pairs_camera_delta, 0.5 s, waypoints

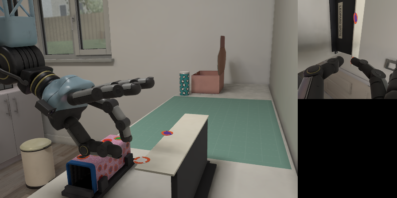R -61 81 483, 80 57 -20, 47 -79 -39, 18, tips 0 -22 176, 30 125 157, 0 19 178, -30 125 157. Camera 341, -4 -98 -22

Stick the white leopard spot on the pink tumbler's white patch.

position x=+7 y=+13 z=-31 rotation rx=-4.4 ry=+2.1 rz=-9.4 thumb thumb_x=+0 thumb_y=-1 thumb_z=-1 index index_x=+0 index_y=+0 index_z=+0 middle middle_x=+0 middle_y=+0 middle_z=+0 ring ring_x=+0 ring_y=+0 ring_z=-1
